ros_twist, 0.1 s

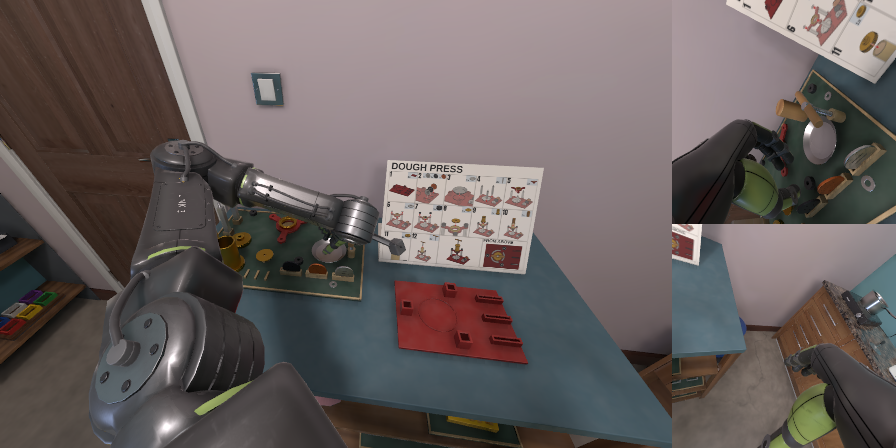R 422 -294 252, 0 0 -100, 100 0 0, 96, tips 15 -12 123, 21 106 124, 4 106 125, -13 107 122, -28 104 102. L 360 446 140, -24 40 -89, -76 -65 -9, 25, tips 15 -27 125, 23 -67 125, 6 -66 125, -10 -40 66, -21 -39 59. Base. Head 51 38. Camera 76 68 574, 50 61 -62, 77 -63 0

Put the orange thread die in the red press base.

right_twist: {linear: {x: -0.003, y: 0.001, z: 0.001}, angular: {x: 0.00, y: 0.00, z: 0.00}}
right_gripper: {position: 0.096}
right_thumb: {thumb_x: 0.000, thumb_y: 0.000, thumb_z: 0.000}
right_index: {index_x: 0.000, index_y: 0.000, index_z: 0.000}
right_middle: {middle_x: 0.000, middle_y: 0.000, middle_z: 0.000}
right_ring: {ring_x: 0.000, ring_y: 0.000, ring_z: 0.000}
right_little: {little_x: 0.000, little_y: 0.000, little_z: 0.000}
left_twist: {linear: {x: -0.039, y: 0.057, z: -0.148}, angular: {x: 0.00, y: 0.00, z: 0.00}}
left_gripper: {position: 0.025}
left_thumb: {thumb_x: 0.000, thumb_y: 0.000, thumb_z: 0.000}
left_index: {index_x: 0.000, index_y: 0.000, index_z: 0.000}
left_middle: {middle_x: 0.000, middle_y: 0.000, middle_z: 0.000}
left_ring: {ring_x: 0.000, ring_y: 0.000, ring_z: 0.000}
left_little: {little_x: 0.000, little_y: 0.000, little_z: 0.000}
cmd_vel: {linear: {x: 0.000, y: 0.000}, angular: {z: 0.00}}
head: {pan: 0.00, tilt: 0.00}
